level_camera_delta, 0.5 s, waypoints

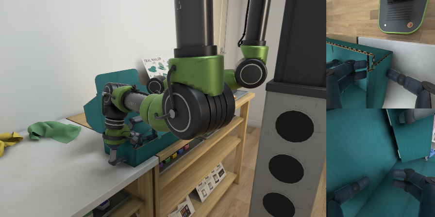R -114 412 828, -62 74 -28, -67 -68 -31, 41, tips 0 -29 129, 12 29 131, -12 29 131. L -120 412 685, 27 90 35, -56 44 -71, 34, tips 0 18 125, 12 -33 132, -12 -33 131. Base. Camera 436, 0 32 95, 100 1 0

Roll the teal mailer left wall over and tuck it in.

R502509501500500501519t500475504i500500500m500500500 L499497493499500500483t500495497i500517494m500517494 B500500500
